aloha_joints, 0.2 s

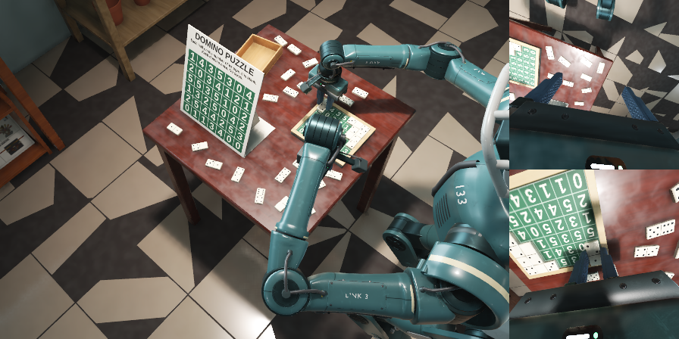R joints 69 34 -66 75 -110 96 -46, 556 -229 765, 0 0 -100, 99 -14 0, 23. L joints 90 35 -65 110 -81 113 -103, 395 131 960, 0 0 -100, 0 100 0, 110. Torso joints 261. Base. Camera 201 595 1879, 31 -40 -86, -83 -56 -4
[1.579, 0.618, -1.140, 1.922, -1.405, 1.975, -1.802, 1.00, 1.200, 0.597, -1.149, 1.305, -1.925, 1.681, -0.808, 0.21, 0.261, 0.000, 0.000, 0.000]

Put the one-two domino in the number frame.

[1.579, 0.618, -1.140, 1.922, -1.405, 1.975, -1.802, 1.00, 1.183, 0.594, -1.156, 1.297, -1.934, 1.659, -0.813, 0.12, 0.261, 0.000, 0.000, 0.000]
